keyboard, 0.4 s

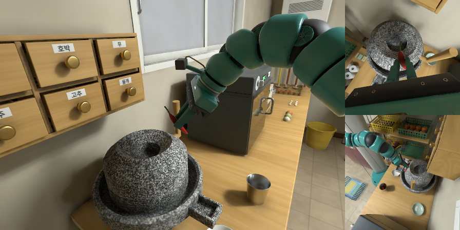R 5 207 448, -59 78 20, 0 -25 97, 17. Camera 525, -2 39 92, 100 6 0

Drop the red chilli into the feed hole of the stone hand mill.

> a71 r5 w7 k10 e7 j6 x6
